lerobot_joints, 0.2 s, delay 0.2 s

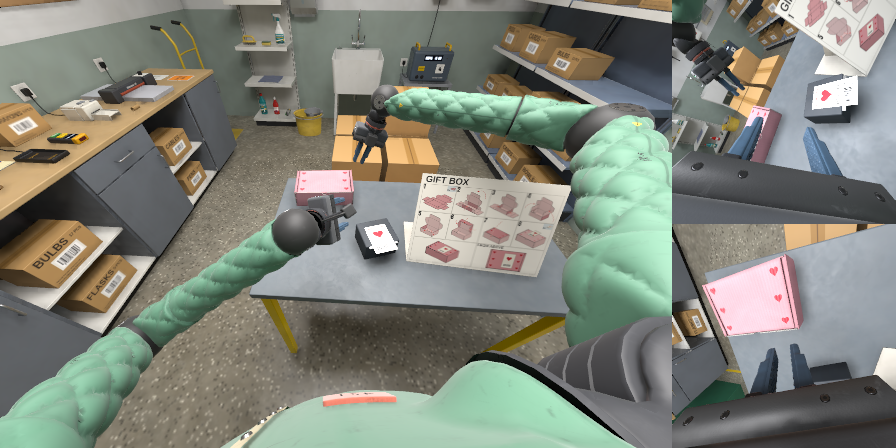R joints 90 52 -94 94 -79 71 -129, 848 -277 217, 5 31 -95, -19 -93 -32, 19. L joints 39 22 -60 137 15 -78 -25, 567 -139 241, 62 -61 -49, -63 -2 -78, 57. Torso joints 721. Base. Head -13 47. Camera 141 -21 679, 66 -16 -74, -23 -97 0
{"right_j1.pos": 89.5, "right_j2.pos": 52.0, "right_j3.pos": -94.5, "right_j4.pos": 94.0, "right_j5.pos": -78.9, "right_j6.pos": 70.7, "right_j7.pos": -129.0, "right_grip.pos": 17, "left_j1.pos": 38.8, "left_j2.pos": 21.7, "left_j3.pos": -60.3, "left_j4.pos": 136.6, "left_j5.pos": 15.4, "left_j6.pos": -77.9, "left_j7.pos": -25.2, "left_grip.pos": 52, "t1.pos": 720.7, "forward.pos": 0.0, "left.pos": 0.0, "turn_left.pos": 0.0, "pan.pos": -13.4, "tilt.pos": 47.0}

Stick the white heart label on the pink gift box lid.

{"right_j1.pos": 87.6, "right_j2.pos": 50.2, "right_j3.pos": -92.0, "right_j4.pos": 83.8, "right_j5.pos": -72.3, "right_j6.pos": 74.2, "right_j7.pos": -138.2, "right_grip.pos": 21, "left_j1.pos": 40.3, "left_j2.pos": 8.0, "left_j3.pos": -69.1, "left_j4.pos": 132.1, "left_j5.pos": 2.9, "left_j6.pos": -95.2, "left_j7.pos": -20.7, "left_grip.pos": 57, "t1.pos": 720.6, "forward.pos": 0.0, "left.pos": 0.0, "turn_left.pos": 0.0, "pan.pos": -13.4, "tilt.pos": 47.0}
